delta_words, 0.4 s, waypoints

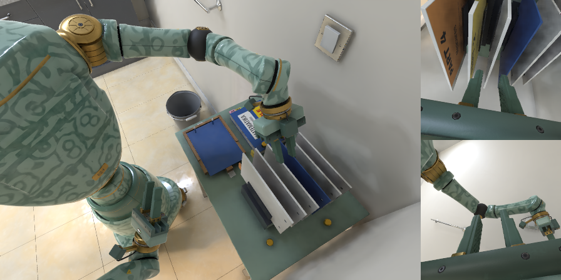R -185 509 181, 21 -62 75, 70 -44 -57, 30. L 150 509 261, 25 86 -45, 88 -1 47, 26. Base. Camera 750, -7 85 53, 100 8 0

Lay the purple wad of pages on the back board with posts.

R left 5 down 3 near 3 cw 4 L left 1 down 60 near 1 B500500500
